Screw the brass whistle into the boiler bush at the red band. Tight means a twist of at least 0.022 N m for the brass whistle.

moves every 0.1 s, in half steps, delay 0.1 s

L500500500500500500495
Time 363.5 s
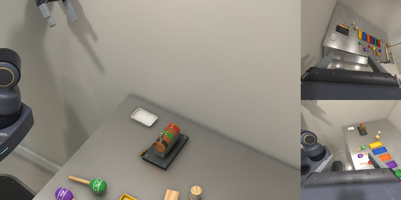C546 R402747463555568549571493430110e297704461 L435747574545566440454459421110e343710569

L496500493506506499500
L491500482515518499487
L487502466527534499500
L486506453536548499490
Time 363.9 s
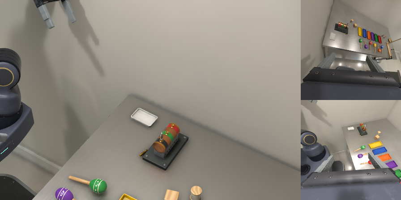C546 R402747462555568549571493430110e297704461 L434747571539570441447465423097e342710569

L491510446538556498500
L498512445538560498492
L504514448533562498500
L512516450531564499492
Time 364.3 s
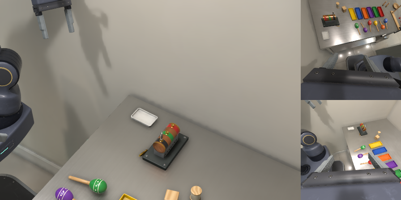C546 R402747462555568549571493430110e297704461 L433749560518586451418486445081e345709574

L518520449529566498500
L521522450526564497493
L525526450524566498500
L531526452522566499492
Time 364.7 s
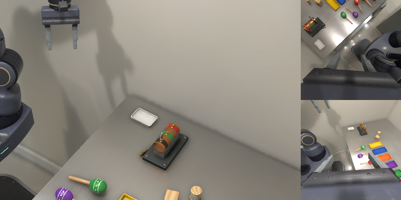C546 R402747462555568549571493430110e297704461 L437754549498595468401495490066e359705581

L535528454521566500500
L537528455519566501493
L540530456517568502500
L541532458517566502493
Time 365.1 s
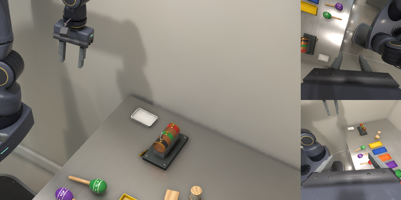C546 R402747462555568549571493430110e297704461 L445760539486598487408492538051e382702584

L541534458516570505500
L544536459514570506493
L545536462514568506500
L545536462513568507493
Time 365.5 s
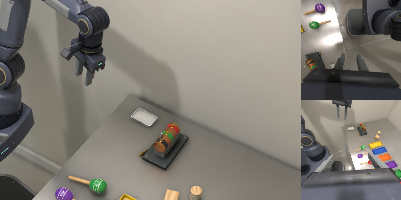C546 R403747462555568549571493430110e297704461 L454768529481598508440481577037e407705580

L546538464514568509500
L546538467514566509493
L544538467512568510500
R496498502 L543538470511568512494
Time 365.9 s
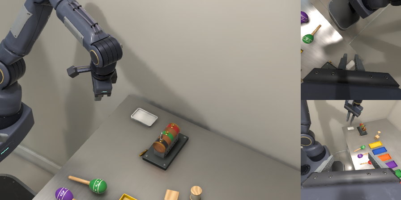C546 R403747462555568549571493430110e297704461 L465777521483594528487470594023e428712570

L544540472514566513500
L547542473514568513500
L545542474514568513500e549546451
L541542476515568515500e534538450
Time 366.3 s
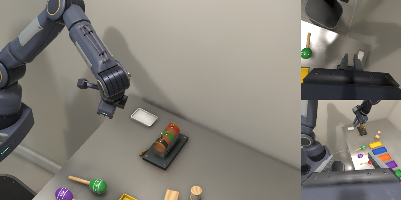C546 R402747462555568549571493430110e296704461 L475786515492590544538462585017e440721558

L542542477516568517500e524530447
L539540479516566517500
L538542482516568517500
L537542485517568518500
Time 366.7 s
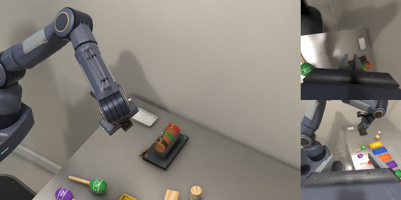C546 R402747462555568549571493430110e296704461 L484795509506583555578461550017e446728547

L535544486518566517500
L532544487520566516500
L527542490521566518500
L525542491521566518500e513522491
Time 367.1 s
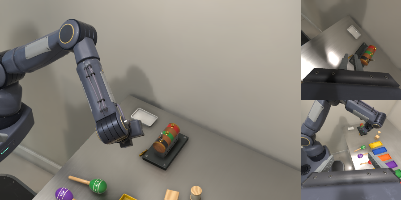C546 R402747462555568549571493430110e296704461 L492805506524577559595470501017e450734541

L522544495523566517500e513522495
L519542497523564517500e511516499
L513536500522556515500
L508532502521548514500
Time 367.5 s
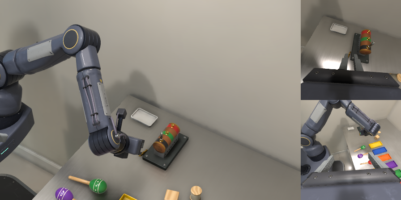C546 R402747462555568549571493430110e296704461 L497814505542571556586487452017e452738540

L505524502516538509500
L503518501511528508500
L501510502507518505500
hold
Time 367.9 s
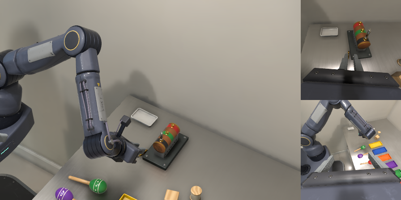C546 R402747462555568549571493430110e296704461 L498819505551568552571500430017e453739540

hold
hold
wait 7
L496498502
hold
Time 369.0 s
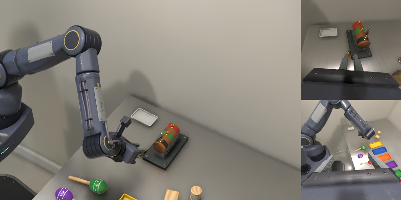C546 R402747462555568549571493430110e296704461 L498820505552568552570500429017e453739540

hold
L499498503
L498502510
L499508519
L499516528
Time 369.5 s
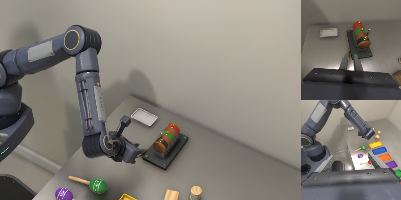C546 R402747462555568549571493430110e296704461 L498820506552568552570500429017e453739541

L498524530
L497528524500498500500
L498528513
L498522505e511518499
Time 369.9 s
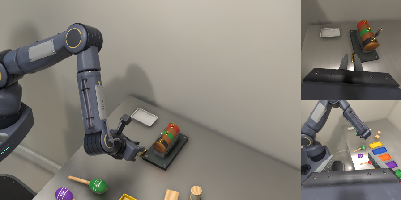C546 R402747462555568549571493430110e296704461 L498825511552568552571500429017e454739543

L498514501
L498512501
L498508501
hold
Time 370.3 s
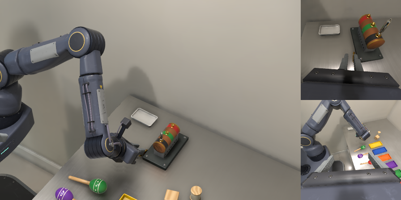C546 R402747462555568549571493430110e296704461 L498829511551568552571500430017e455742543

L497502504
L494502506
L491502509
L490502510
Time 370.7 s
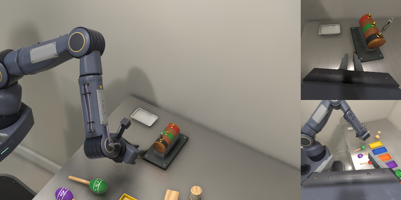C546 R402747462555568549571493430110e296704461 L497829512552568552571500430017e455742543

L490500512
L491500509
L493500508
L495500507
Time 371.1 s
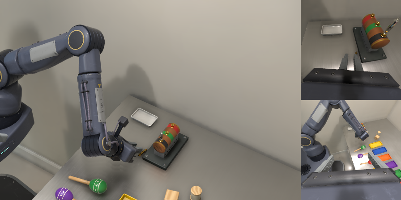C546 R402747462555568549571493430110e296704461 L495829514552568552571500430017e455741544

hold
L497496504
L498490501500500500496
L503488494
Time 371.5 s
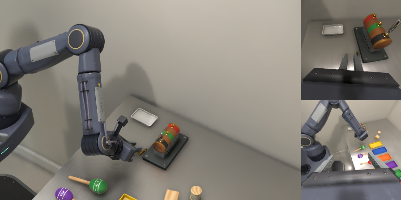C546 R402747462555568549571493430110e296704461 L495829515551568552571500430017e455740544

L510490488
L510496485
L511496487
hold
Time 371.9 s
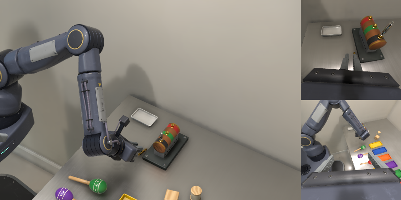C546 R402747462555568549571493430110e296704461 L497828512551568552571500430013e454740543

L502498499
hold
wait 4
L497504504
L497508506
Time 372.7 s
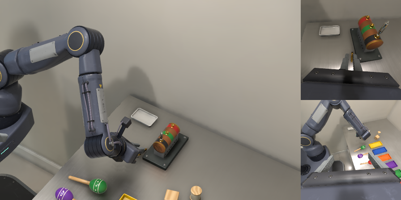C546 R402747462555568549571493430110e296704461 L498827511551568552571500430013e455741542

L498508505
L499506503
L498504501
L496502502
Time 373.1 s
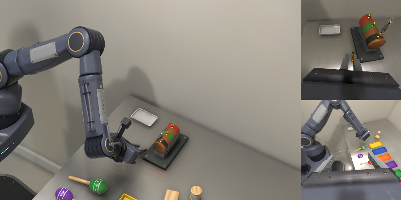C546 R402747462555568549571493430110e296704461 L498829512552568552571500430013e455741542

L494502506
L491502509
L491502509
L491502509
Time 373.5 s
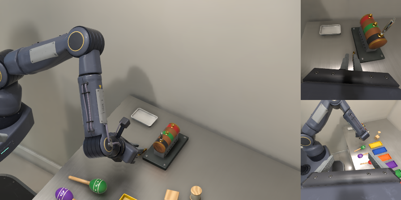C546 R402747462555568549571493430110e296704461 L497829513552568552571500430013e455741543

L493502508
hold
L497498504
L499494503
